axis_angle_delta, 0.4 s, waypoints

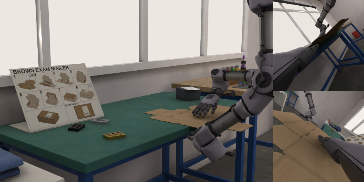R 417 -98 778, 0 17 -99, 0 99 17, 29, tips 56 104 74, 30 143 97, 5 153 102, -20 145 97, -44 120 88. L 278 199 706, 44 -44 -79, -55 56 -62, 27, tips 55 -104 74, 30 -140 101, 5 -153 102, -20 -144 98, -44 -120 88. Base. Camera -468 1494 1221, 65 -75 -16, -76 -66 0

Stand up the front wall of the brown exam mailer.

right position: -0.1 0.2 -1.9; rotation: 0.68 -0.69 0.26 0.1; thumb: 0.1 0.0 0.0; index: 0.0 -0.1 0.1; middle: 0.0 0.0 0.0; ring: 0.0 0.0 0.0; little: -0.1 0.3 -0.4
left position: 1.4 -1.6 1.7; rotation: 0.37 0.48 -0.79 0.9; gripper: 2.8; thumb: 0.0 0.0 0.0; index: 0.1 -0.3 -0.4; middle: 0.0 0.0 0.0; ring: 0.0 0.0 0.0; little: -0.1 -0.3 -0.4
base: 0.0 0.0 0.0
